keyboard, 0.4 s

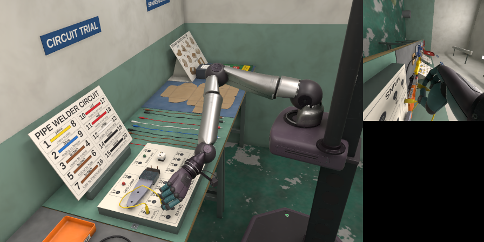R -118 716 694, -82 55 -14, 0 -24 -97, 0, tips 18 35 106, 19 55 108, 6 45 64, -10 43 57, -22 41 51. Base. Camera 1591, -3 50 87, 100 7 0

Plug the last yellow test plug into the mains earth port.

> a2 f14 s3 i10 j1 thumb -1 3 -3 index 0 -3 -2 ring 0 0 -1
